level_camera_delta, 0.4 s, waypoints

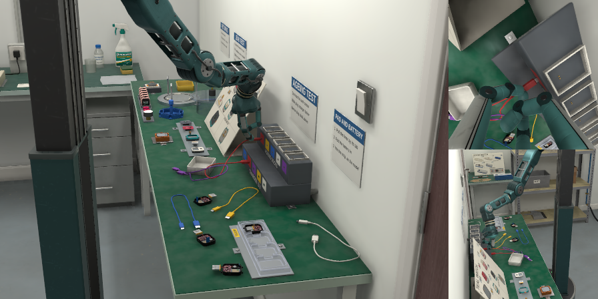R 99 660 1883, 21 98 -5, 60 -17 -78, 7, tips 0 -8 146, -18 -11 99, -6 3 147. Base. Camera 775, 0 35 94, 100 -1 0

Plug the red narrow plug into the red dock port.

R509499502500500500499t500510493i500500501m514492489 B500500500
